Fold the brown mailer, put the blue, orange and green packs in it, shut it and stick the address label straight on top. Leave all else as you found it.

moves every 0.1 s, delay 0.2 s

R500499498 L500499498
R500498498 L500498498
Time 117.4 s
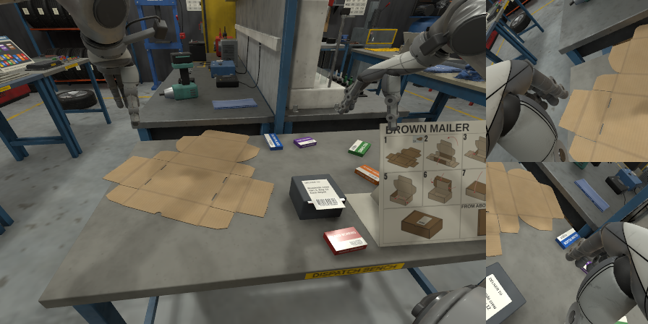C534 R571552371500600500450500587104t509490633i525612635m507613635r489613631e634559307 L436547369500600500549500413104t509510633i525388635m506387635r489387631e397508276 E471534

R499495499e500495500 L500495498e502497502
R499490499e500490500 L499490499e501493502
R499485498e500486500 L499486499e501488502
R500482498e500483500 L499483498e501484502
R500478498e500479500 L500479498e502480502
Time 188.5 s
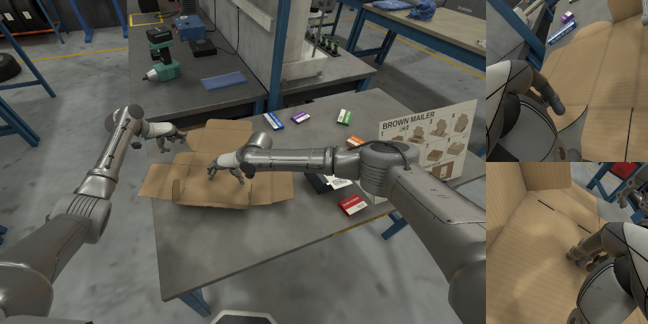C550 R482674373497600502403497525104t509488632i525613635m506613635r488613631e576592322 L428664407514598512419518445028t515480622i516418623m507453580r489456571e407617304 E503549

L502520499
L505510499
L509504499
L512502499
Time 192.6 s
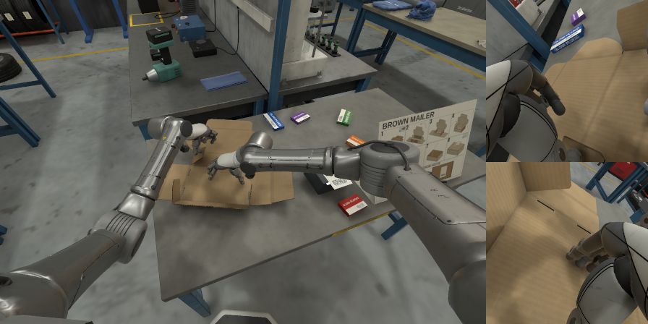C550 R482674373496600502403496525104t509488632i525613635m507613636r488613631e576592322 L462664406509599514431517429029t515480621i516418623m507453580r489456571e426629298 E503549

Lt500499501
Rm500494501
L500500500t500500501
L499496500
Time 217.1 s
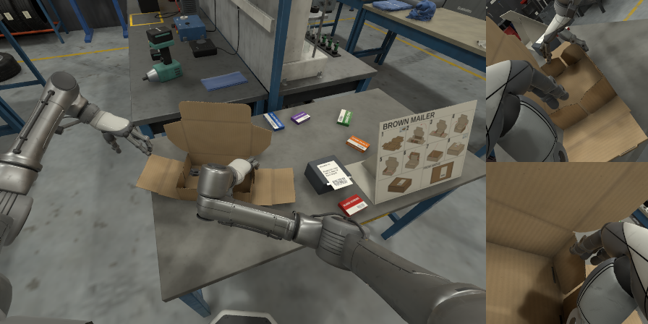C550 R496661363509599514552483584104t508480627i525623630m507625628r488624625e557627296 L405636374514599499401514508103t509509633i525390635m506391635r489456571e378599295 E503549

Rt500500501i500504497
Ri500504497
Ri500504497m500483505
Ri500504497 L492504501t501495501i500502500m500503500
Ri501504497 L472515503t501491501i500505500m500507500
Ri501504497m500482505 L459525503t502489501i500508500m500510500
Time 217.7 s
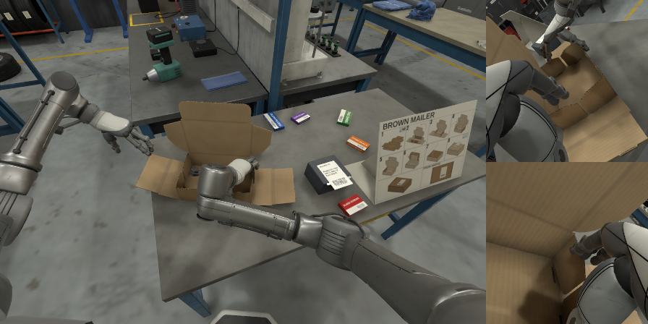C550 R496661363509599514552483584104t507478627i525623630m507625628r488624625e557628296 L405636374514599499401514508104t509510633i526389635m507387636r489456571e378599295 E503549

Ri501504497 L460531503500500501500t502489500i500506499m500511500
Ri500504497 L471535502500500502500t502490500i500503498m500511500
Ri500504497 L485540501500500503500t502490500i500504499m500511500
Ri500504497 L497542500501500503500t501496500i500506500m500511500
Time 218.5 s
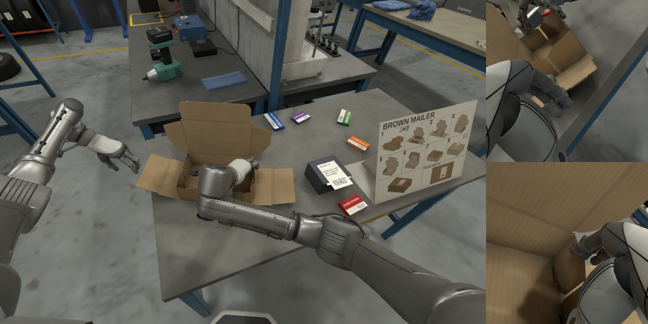C550 R496661363509599514552483584104t507478627i525623630m507625628r488624625e557627296 L388663376512599499401512507065t512490634i525408636m507410636r489456571e384599302 E503549

Ri501504497 L523483497500500495500t500494500i500503500m500500499r500500499
Ri501504497 L524473498500500494500t500499500i500502500m500493501r500500501
Ri500504497 L526470498499500496500m500491501
Rt500500501i500504497 L529470498m500489502r500500501
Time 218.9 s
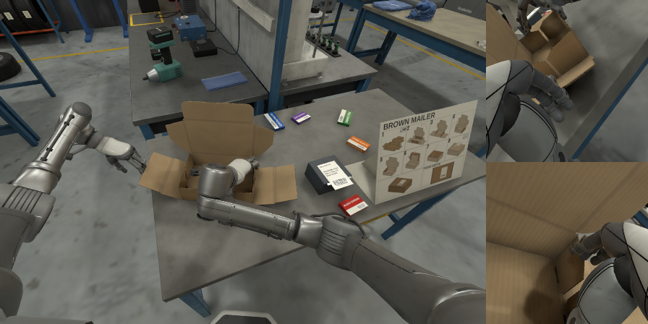C550 R496661363509599514551483584104t508481627i525623630m507624628r488624625e558627296 L397660375516599499402516507054t513486634i525412636m507419634r489456571e384604298 E503549

Ri500504497m500483505 L532472497m500492501
Rt500500501i500504497 L533475497m500495500
Ri500504497 L534479496500500499500
Ri500504497m499484505 L536483497m500499499
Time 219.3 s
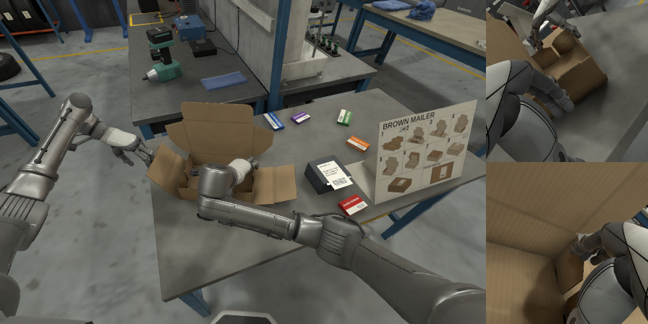C550 R496661363509599514551483584104t508479627i525623630m507622629r488624625e557627296 L409649374517599499402517507061t512487634i525412636m507408636r489456572e382606295 E503549

Rt500501500i500504497 L538486497m500501500e504504500
R502509499i501504497 L538489497m500501500e505504502
Ri501504497m500485504 L537492496m500502500e508507502
Ri501504497 L536496497
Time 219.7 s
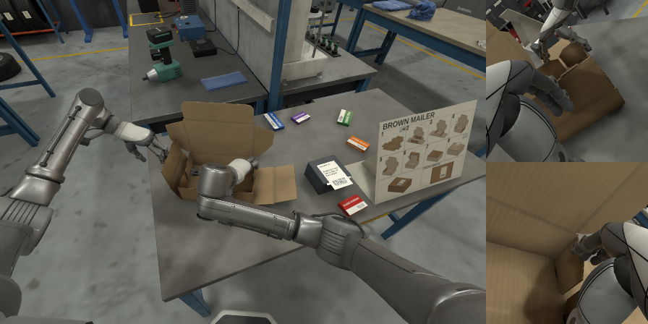C550 R496661363509599514551483584104t508479627i524623630m507623629r488624625e557627296 L421644373517599499402517507061t512487634i525412636m507408635r489456572e383608294 E503549

Ri500504497 L533499497
Ri500504497 L530502497m500499500
Ri500504497m500486504 L529507497
Ri500504497 L524508498
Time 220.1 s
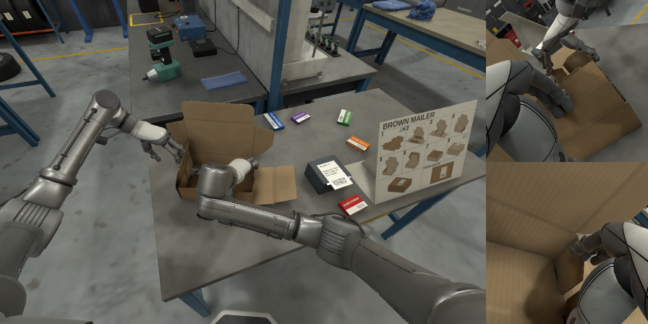C550 R496661363509599514551483584104t508479627i525623630m506623629r488624625e557627296 L435643372517599499402517507059t512487634i525412636m507412635r489456572e387611295 E503549

Ri500504497 L513505499
Ri500504497m500487504
Ri501504497 Li501496500m500497500
Ri501504497
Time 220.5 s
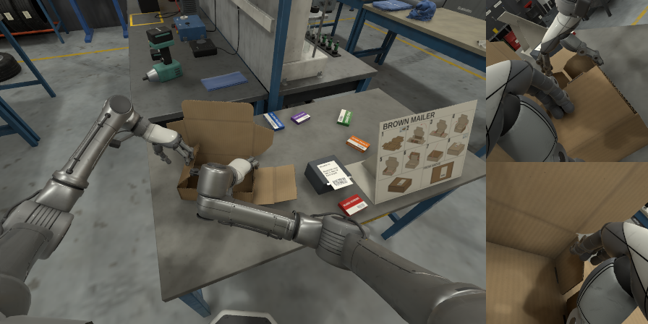C550 R496661363509599514551483584104t508479627i525623630m506623629r488624625e557627296 L442645372518598499402518507058t512487634i525414636m507412635r489456572e390613295 E503549

Rt500499500i501504497 Li501495500
Ri500504497m500487504 Lm500497501
Ri500504497m500488504 L503502499500500499500t500498500i500501500m500500501
Ri500504497 L506509500500500494500t501495500i500506500m500505501
Rt500501500i500504497 L508516500499500489500t501491500i500510500m500509500
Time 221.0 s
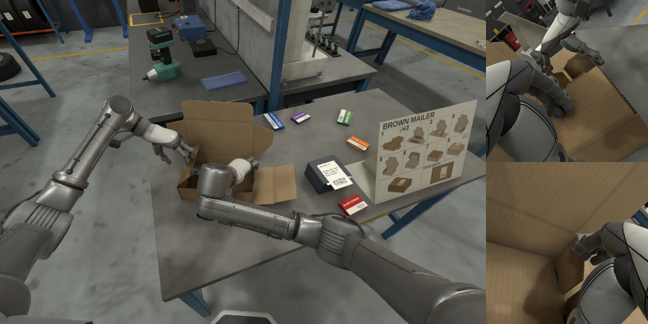C550 R496661363509599514552483584104t507478627i525623630m506623629r488624625e557627296 L442645372518598499402518507059t512487634i526413636m507411635r489456572e390614295 E503549

Ri500504497 L506521501499500487500t502489500i500511500m500511500
Ri500504497m500488504 L504522500499500490500t502489500i500507500m500511500
Ri500504497 L505521500500500500500t502490500i500505500m500505500
Ri501504497 L508519499501500510500t501497500i500506500m500505500
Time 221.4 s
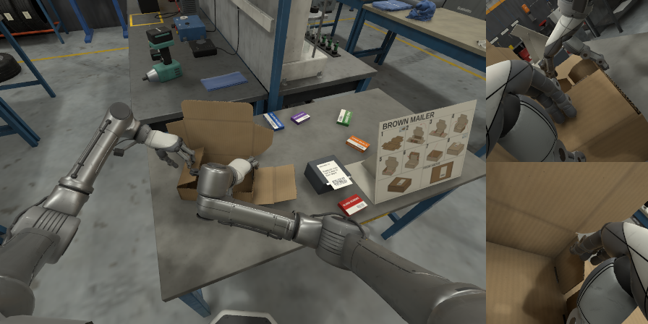C550 R496661363509599514552483584104t508479627i525623630m506623629r488624625e557627296 L445651372533595498406533507039t514478634i526423636m507422635r489456572e393617294 E503549

Ri501504497 L508516499501500517500t501497500
Ri501504497 L507515499501500520500t500494498i499503499m500503499r500500499
Ri500504497 L506515499502500521500t500493498r500500498
Ri500504497 L505514499502500520500t500493498r500500497
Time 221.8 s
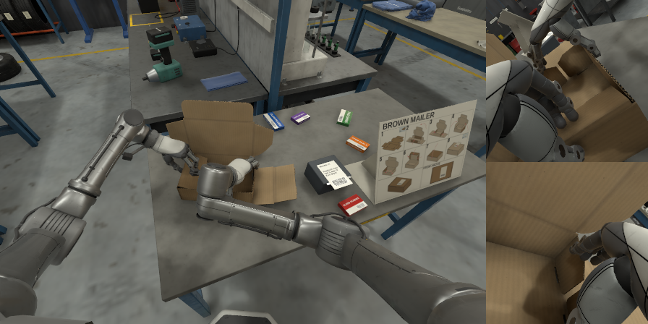C550 R496661363509599514552483584104t508479627i525623630m506624629r488624625e557627296 L447658372516599498402516507028t515473634i526429635m507428635r489456572e395618295 E503549

Ri500504497m501488504 L504512499502500519500t500493499r500500497
Ri500504497 L503510499502500519500t500492498i500501500r500500497
Ri500504497 L502509500502500518500t500490498i500502500m500502500
Ri500504497 L502510500501500517500t500489498i500503500r500499498
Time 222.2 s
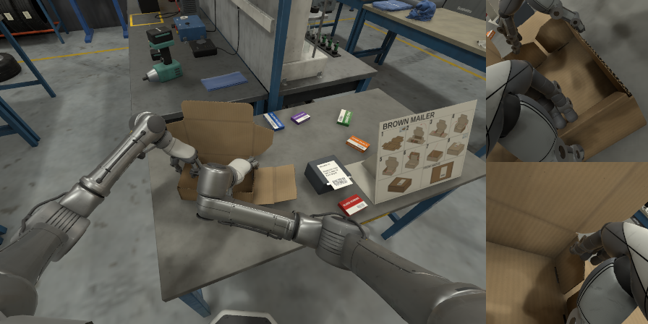C550 R496661363509599514552483584104t508479627i525623630m506624629r488624625e557627296 L448663372489599501401489507027t515472634i525430634m507429634r489456568e397617297 E503549

Rt500500501i501504497 L502512500501501513500t500489498i500503500m500503500
Ri501504497 L501513499501501509500t500488497i500504499m500503499r500499498
Ri501504497 L500514499501500507500t500485496i500504499m500504499
Ri500504497 L500514499500500506500t501484496i500504499m500504499r500500498
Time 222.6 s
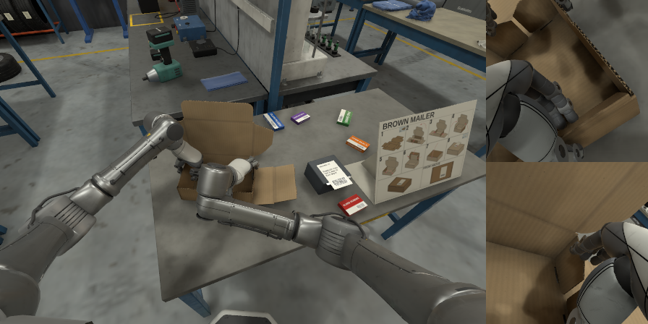C550 R496661363509599514552483584104t507478627i525623630m506624629r488624625e557627296 L447666372473596502404473507024t515471634i525432635m507430634r489455566e399616299 E503549

Rt500502501i500504497 L500511500500500504500t500483496r500499498
Rt500503501i500504497 Lt500482496i500504500m500503500r500499497
Ri500504497 Lt500483496i500503500
Ri500504497 Lt500485496i500502500r500499498
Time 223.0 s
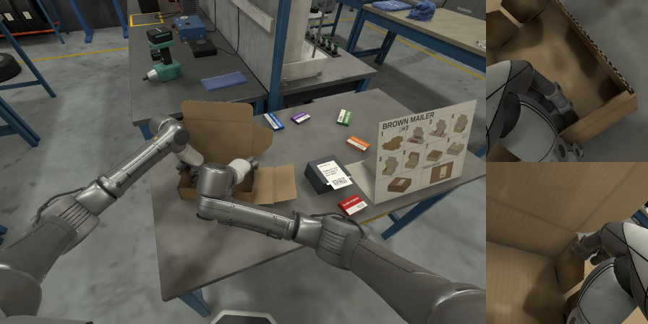C550 R496661363509599514552483584104t507477627i525623630m507624629r488624625e557627297 L447669372467594503406467507021t515470633i525434634m507432633r489455564e400617300 E503549

Rt500503500i500504497 Lt500487497i499501500m500501500
Ri500504497 L500505499t501478493i499505498m499505498
Ri501504497 L499504499t501477493r500501500
Ri501504497 L498503499t501476492i499506498m499506498
Rt500499500i501504497 L497503500t501476492i499507498
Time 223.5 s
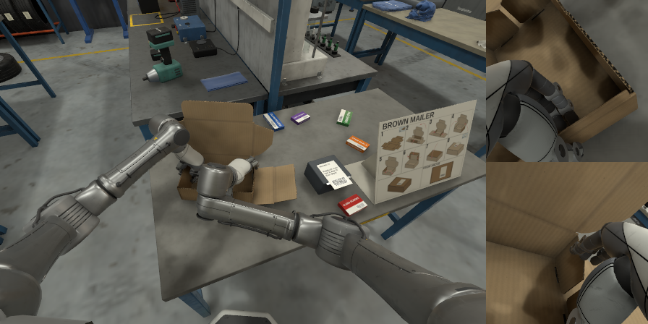C550 R496661363509599514552483584104t508481627i524623630m507624629r488624625e557627297 L447669372467595503406467507019t515469633i525434634m507433633r489453561e400617300 E503549

Ri500504497 L497502500t500476492m500507498
Ri500504497 L497502500t500475492i499510498m500509497
Ri500504497m501487504 L496501500t500475491i499511497m500511496
Ri500504497 L496501499t500474490i498513496m499512495
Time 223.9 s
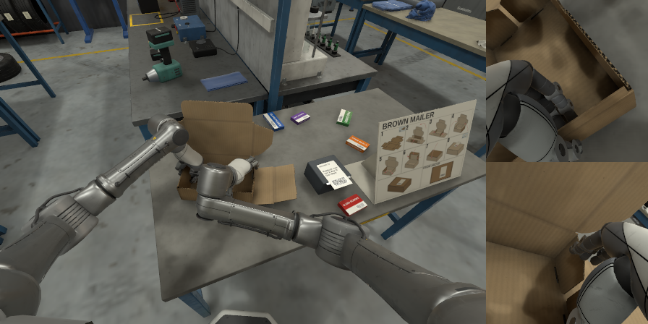C550 R496661363509599514552483584104t508480627i525623630m506624629r488624625e557627296 L446669372467594503406467507017t516466633i525433634m506432634r489454561e400617300 E503549

Ri500504497 L496501499t500474490i498515495m499514494r500499500
Ri500504497 Lt500474490m499515494r500499499
Rt500499500i501504497 Lt500473489i498516494
Ri501504497 Lt500473489
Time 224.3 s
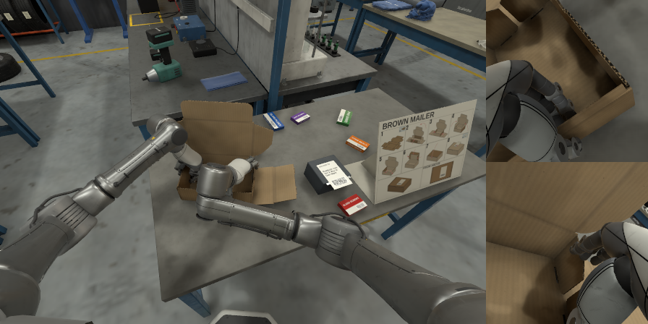C550 R495661363509599514552483584104t508479627i525623630m507623629r488624625e556627296 L445668372467595503406467507015t516464633i526433635m506432634r489454561e399616299 E503549

Ri501504497 Lt500474489
Ri500504497m500488504 L498502499500500503500t499486496i498508498m500508497
Rt500501500i500504497 L500503499500500504500t500501500i499500500m500501500
Ri500504497 L502504499500500505500i500499500m500499500
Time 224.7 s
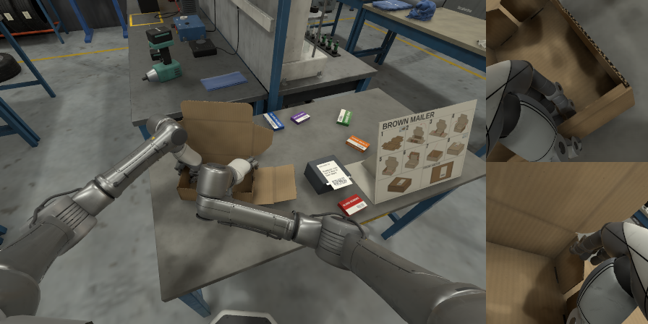C550 R495661363509599514552483584104t507478627i525623630m507623629r488624625e556627296 L445668372467594503406467507014t516463633i526434635m506432634r489453561e399616299 E503549

Ri500504497 L503506499500500505500
Ri500504497 L502506499500500504500t500499499i501499500m500498500
Ri500504497 L502505499i500499500m500498500
Ri501504497 Lt500498499i500498500m500497500
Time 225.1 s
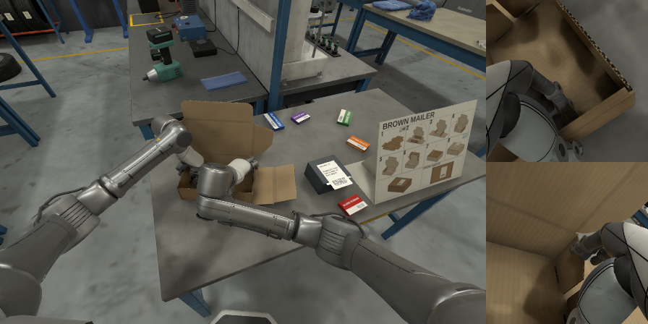C550 R496661363509599514552483584104t508479627i525623630m507624629r488624625e557627296 L446670372463593503408462507021t516468633i526432635m506431634r489453561e400616300 E503549

Ri501504497 L501504499i500498500m500497500
Ri501504497 Lm500499500
Ri500504497m500488504 Lt501496500
Ri500504497 Lt500500501i499500500m500499501r500503511
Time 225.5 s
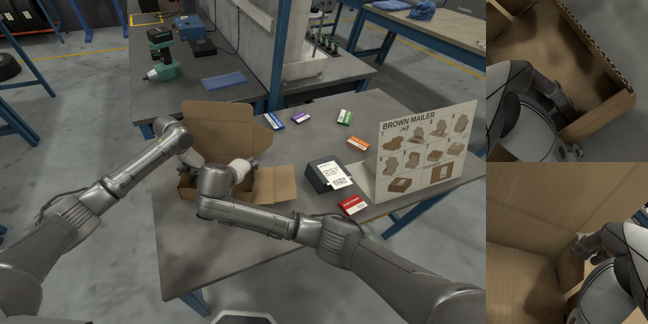C550 R496661363509599514552483584104t508479627i525623630m507624629r488624625e557627296 L447670372462593503408462507026t515470633i527429635m506428634r489453561e401617300 E503549

Ri500504497 Lt500495500i499503500m500501500r500503509
Ri500504497 Lt501489498i498506499m500504499r500501504
Ri500504497 Lt502478494i498510498m500509497r500500497
Ri500504497 L500501500t503469489i498514495m500513495
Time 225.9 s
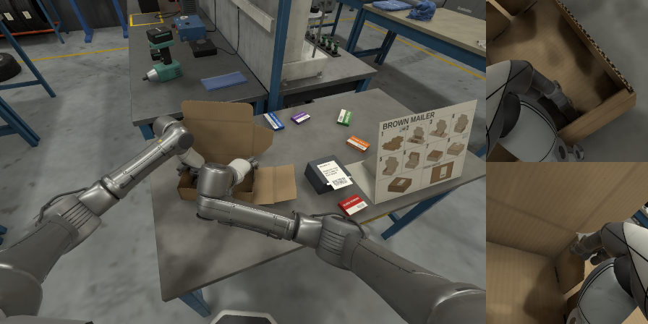C550 R496661363509599514552483584104t508479627i525623630m506624628r488624625e557627296 L447671372462593503408462507027t515472634i526429635m506428635r489456569e401617300 E503549

Ri500504497 L500501500t502472490i498514495r500500497
Ri501504497 L500500500t502473490i498515495m499512495r500499497
Ri501504497 L500500500t502474491m499512495
Ri501504497 L499499500t501475490m499513494r500499497
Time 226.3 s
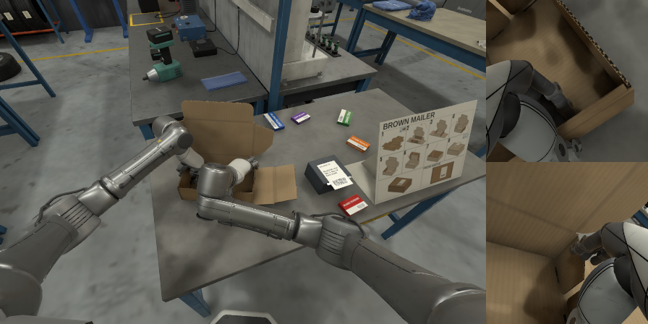C550 R496661363509599514552483584104t508479627i524623630m506624628r488624625e557627296 L446671372462593503408462507016t516464632i525433634m507432634r489456565e401617300 E503549

Ri500504497 L499499500t501475490
Ri500504497m501488504 L499499500t501474490i498516495m500514494r500499498
Ri500504497 L498498500500500497500t501475490r500499499
Ri500504497 L497496500499500490500t501475490m500515493
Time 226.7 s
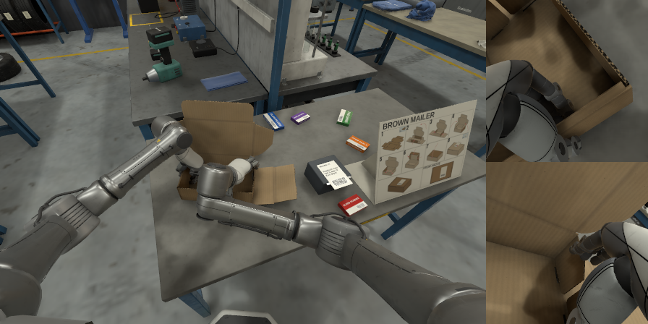C550 R496661363509599514552483584104t508479627i525623630m506624628r488624625e557627296 L445671372462593503408462507013t517462632i525433634m506433634r489455561e401617300 E503549

Ri500504497 L497495500498500485500t500475490i498518494m499516492
Ri500504497 L496494500498500483500t500475490m499516492
Ri501504497 L495495501499499485500t501472488i499513495m499510495r500501499
Ri501504497 Lt501468486i499508496m500505498r500501499
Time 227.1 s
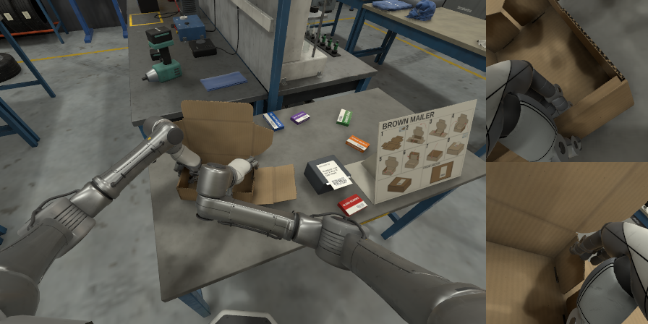C550 R495661363509599514552483584104t508479627i525623630m507624628r488624625e556627296 L445670372476597502403475508009t516464633i525438634m507438632r489452561e398617298 E503549

Ri501504497 L498497501t502467486i499506498m500503500r500501499
Ri500504497 Lt502466485m500502500
Ri500504497m497487504 Lt502466485
Ri500504497 L500500500500498501500t500482494i499503498m500501499r500501499
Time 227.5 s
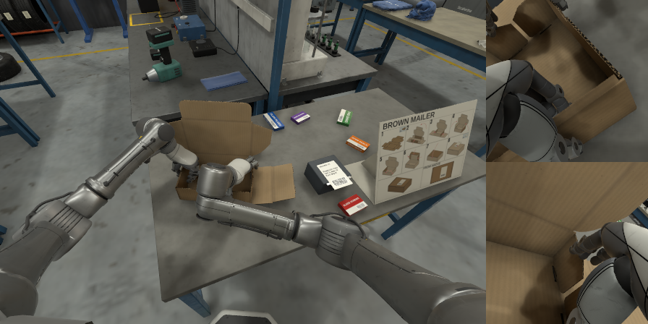C550 R495661363509599514551483584104t508479627i525623630m509624628r488624625e557627296 L445669372484599501402484509009t516466634i525440634m507441632r489451563e397617297 E503549

Ri500504497 L503503500501498508500t500501500i500500499m500500499r500501500
Ri500504497m496487505 L506505500501499514500r500500501
Ri500504497 L508507500502499516500t500502500i500499500m500499500r500499500
Ri500504497 L507506500501500514500r500499500
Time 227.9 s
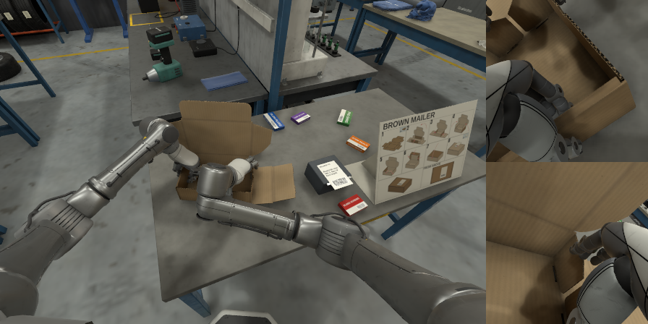C550 R496661363509599514551483584104t508479627i525623630m508624628r488624625e557627296 L446670372473596502404473508012t515468634i525440633m507440631r489452563e399617298 E503549

Ri501504497 L506503499501500507500t500498499i500498500m500499500
Ri501504497 L504500499t500500499i500495500m500496500r500501500
Ri501504497 L502499499500500501500i500491501m500491502r500503503
Ri500504497m500485504 Lt500499500i500489502m500488503r500502504
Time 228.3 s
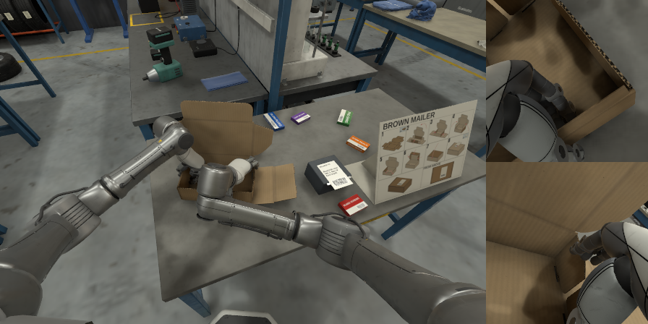C550 R496661363509599514551483584104t508479627i525623630m505625629r488624625e557627296 L446671372462593503408462507018t515472634i525438633m507438632r489451563e401617300 E503549

Ri500504497 Li500490502m500489504r500504506
Ri500504497 Lm500494502r500504506
Ri500504497m500485504 Lt501494499i500502500m500503500r500503503
Ri500504497 Lt501488498i500507499m500508498r500500498
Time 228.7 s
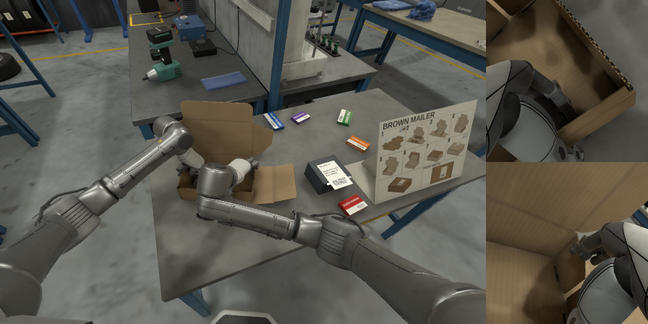C550 R496661363509599514551483584104t508479627i525623630m505625629r488624625e557627296 L446671372462592503408462507031t515474634i525427635m507426635r489455568e401617300 E503549

Ri500504497m501485504 Lt502479494i499512497m500512496r500500497
Ri501504497 Lt503470490i498516495m499515494r500500497
Ri501504497m501484504 L501500499t502473490r500500497
Ri501504497 L501500500t502474491i498512496m499510496
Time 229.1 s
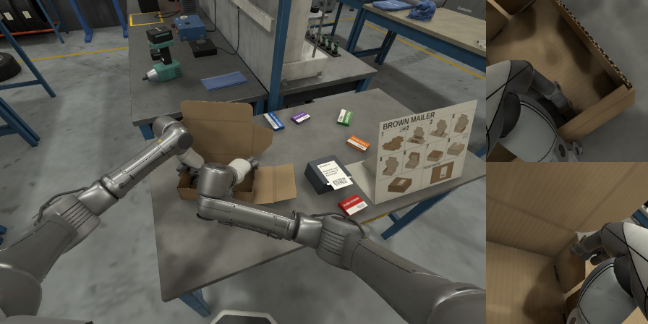C550 R496661363509599514551483584104t508479627i524623630m505625628r488624625e557627296 L446671372462593503408462507017t516466632i525433634m507433633r489456568e401617300 E503549

Ri500504497 L501500500t501475491i499512496m500511496r500499497
Ri500504497 Lt501476491i499513496m500512495r500499497
Ri500504497 L501499500t501475490i498514495m500513494
Ri500504496m500484504 L500500499t501475490i498514495m499513494r500499497
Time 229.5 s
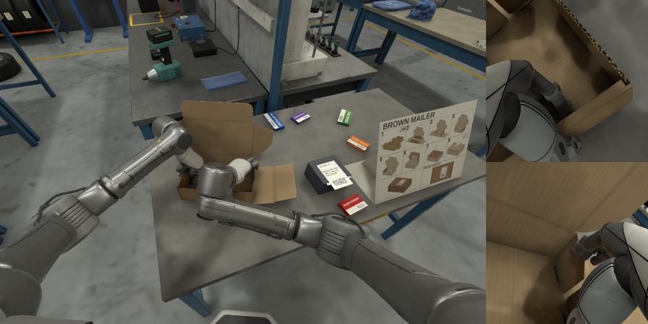C550 R496661363509599514551483584104t508479627i525623630m506624628r488624625e557627296 L445671372462592503408462507011t517462632i525435634m506435634r489456565e401616300 E503549

L499499499500500497500t501475490i498515495m499514494
Ri500503497 L499497499499500490500t500476490r500499498
Ri500498500 L498495500498500484500t500475490
L496494500498500482500t500474489i497514494m499513493r500500499
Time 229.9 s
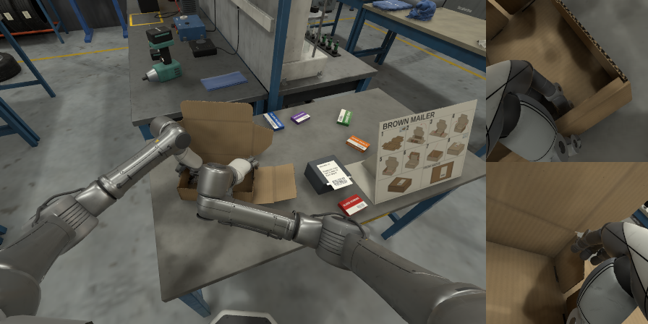C550 R496661363509599514552483584104t508479627i525627627m507624628r488624625e557627296 L445671372467595502406467507008t517461632i526437634m506437634r489454561e399617299 E503549

Rm500485505 L495493501499499485500t501471488i497511495m500509495
L497495501t501468486i498508497m500504498r500501499
Lt501467486i499505498m500502500
Lt501465485m500501500r500501499
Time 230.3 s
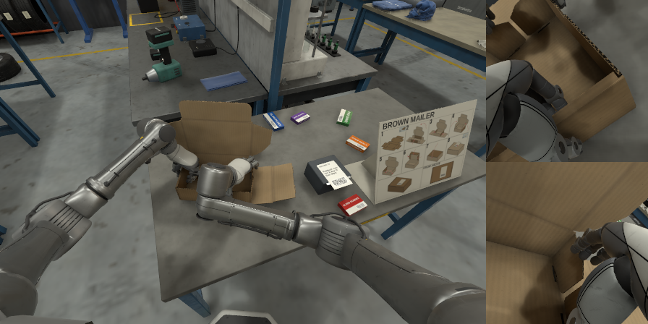C550 R495661363509599514551483584104t508479627i525624628m508623628r488624625e557627296 L445670371483599501402483509006t516466634i524443632m506444631r488451563e397617297 E503549

Rm498486505 Lt501466485
Rm497486505 L500500501500498499500t501466485m500502499
L501504501501498502500t501466485
L502506500501499506500t500467485
Rm497486505 L503508500501499507500t500468485
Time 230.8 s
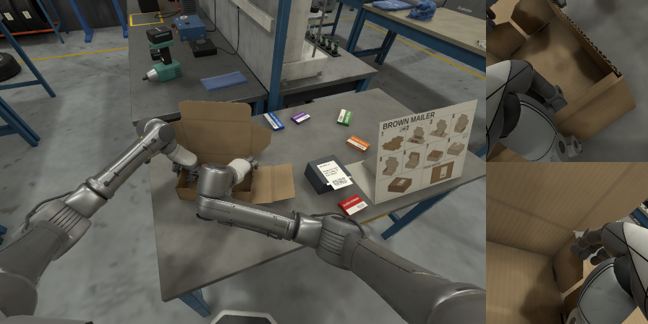C550 R495661363509599514551483584104t508479627i525624628m508623629r488624625e557627296 L445671372481598502402481508005t516464634i524442632m506443632r488451563e397617297 E503549

L503511500500499508500t500469486i499506498
Rm496485504 L504513499500499509500t499470486r500501499
Rm496485504 L504514499500500507500t503471487i499507497m500508496
L504511499500500504500t503471487r500501498
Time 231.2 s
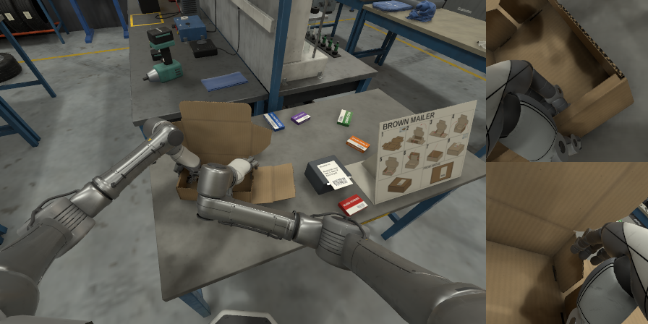C550 R496661363509599514551483584104t508479627i525624628m508624629r488624625e557627297 L444672373471596502405471507004t517462633i524442632m506441632r488452562e398617299 E503549

Lt503470487
Rm496485504 L503509499t503470488i499507498
Lt503470488
L503510499t503470488
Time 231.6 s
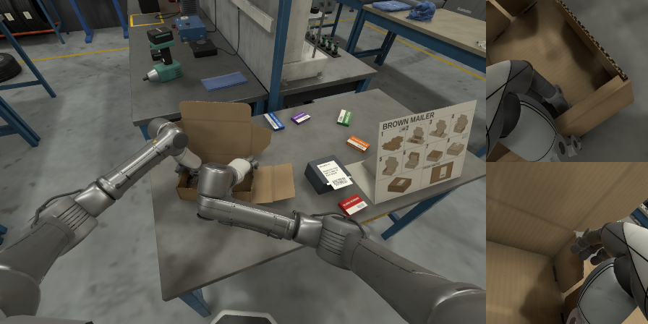C550 R496661364509599514551483585104t508479627i525624628m507624629r488624625e557627297 L444673373467594503406467507005t516463633i524443632m507441632r488453560e400617300 E503549

Rm495485504 L503512499499500504500t503470487
L504514499500500506500t503470487
L504515499500501507500t503470488
L504516499499501507500t503470488m499508497
Lt503470488
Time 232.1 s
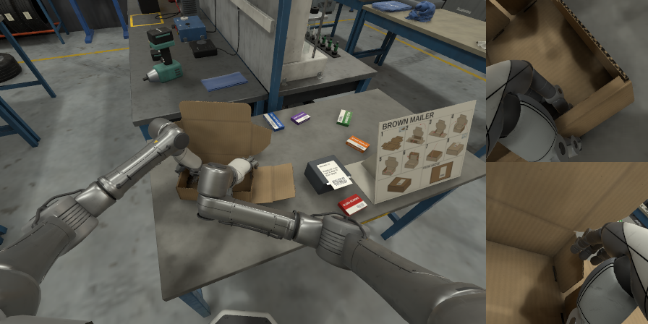C549 R496661364509599514550483585104t508479627i525624628m507624629r488624625e557627297 L444673373465594503406465506005t516464632i524443632m507441631r488453560e400617300 E503549

L503515498499500506500t503470488
Lt503470489
Lt503470489
Lt502475491i499506498m499506498
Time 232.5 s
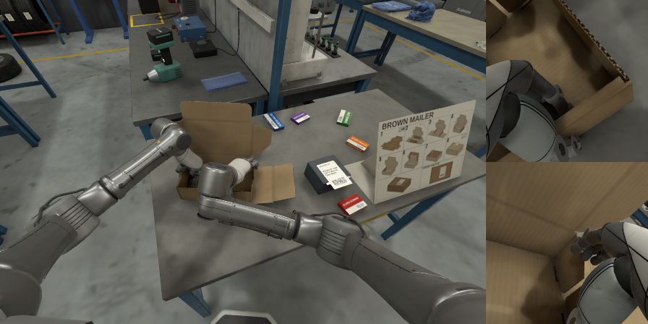C549 R496661364509599514551483585104t508479627i525624628m505624629r488624625e557627298 L445673374464593504407463506005t517463632i525442633m507442632r488453560e401617301 E503549

Rm498486503 L503515498t502478493i499504499m499504499
Lt502480494i499503499m500503499
Lt501482495i499502499
Rm499486504 Lt501483496i500502500m500502500
Lt501483496i500502500
Lt501484496
Lt501484496i500501500m500502500
Lt501484496
L502513498499500502500t502476492i499505498m500506497r501501501
L501510498498500496500t503470489i499508497m499508496
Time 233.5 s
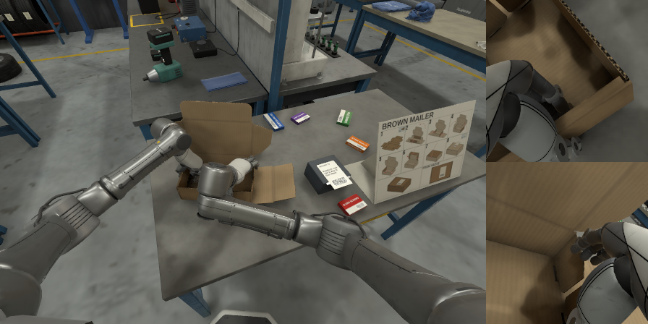C549 R496661364509599514551483584104t508479627i525624628m506624628r488624625e557627297 L445673374463593504407463506007t516464632i524441633m507441632r488453560e401617301 E503549

Rm499486505 L500506498498500492500t503470488m499508496
Rm499487505 L500502498498500489500t503471488
L500501498498500491500t503470488
L500501499499500495500t503469487r500501499
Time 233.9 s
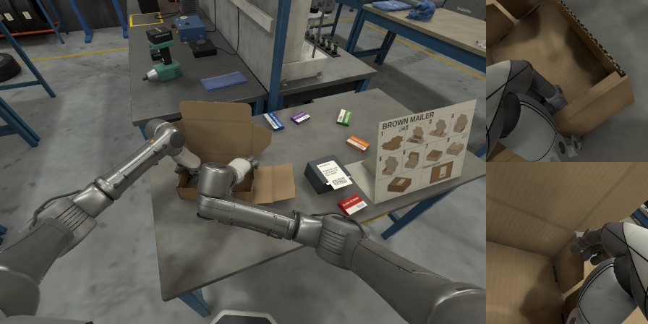C550 R496661363509599514551483584104t508479627i525624628m506623628r488624625e557627297 L445673373473596503404473507004t516463633i524443632m506443631r489453561e399617299 E503549

Lt504468486m500504498
Rm499489504 Lt504468486
Lt504468486
L500504499500498500500t504468486
L501507499500498504500t504468486
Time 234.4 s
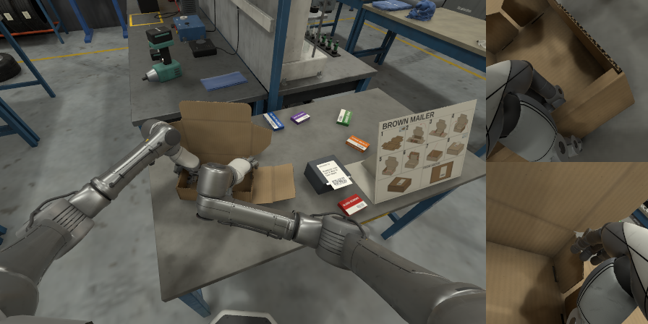C550 R495660363509599514551483584104t508479627i525624628m506623629r488624625e557627296 L445673372477597502403477509004t516464633i524444632m506444631r489452561e398617298 E503549

L501509499500499508500t504468487
Rm499489504 L502512498500499510500t503469487m500506498
L503514498500499510500t503470487
L503517498500500512500t503471487m500507497
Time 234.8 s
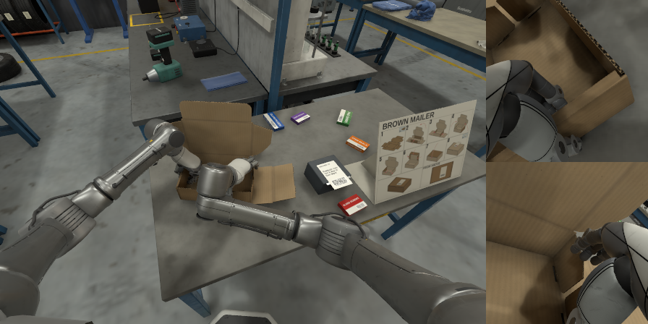C550 R496661363509599514551483584104t508479627i525624628m506623629r488624625e557627297 L444673373469595503405469508004t517462633i525442632m506442631r489453560e399617300 E503549

L503518498500500512500t503471488
Rm500488504 Lt503471488
Lt503471489m499507498
Lt503471489
